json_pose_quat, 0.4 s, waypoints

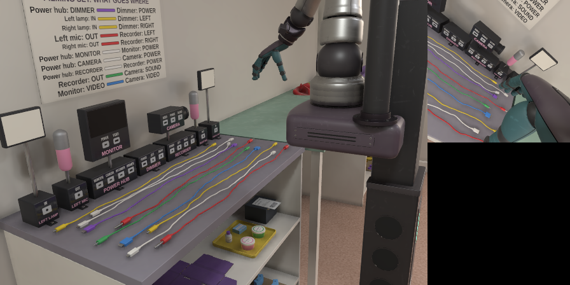R 378 -268 331, 0 0 -100, 100 0 0, 96, tips 15 -12 123, 21 106 124, 4 106 125, -13 107 122, -28 104 102. Base. Camera -195 988 519, 53 -80 -30, -84 -54 -5
{"arm": {"position": [0.378, -0.268, 0.331], "rotation": [0.001, -0.707, -0.707, 0.000], "gripper": 0.096, "thumb": [0.015, -0.012, 0.123], "index": [0.021, 0.106, 0.124], "middle": [0.004, 0.106, 0.125], "ring": [-0.013, 0.107, 0.122], "little": [-0.028, 0.104, 0.102]}, "base": [0.000, 0.000, 0.000]}

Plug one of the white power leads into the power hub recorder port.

{"arm": {"position": [0.378, -0.267, 0.219]}}
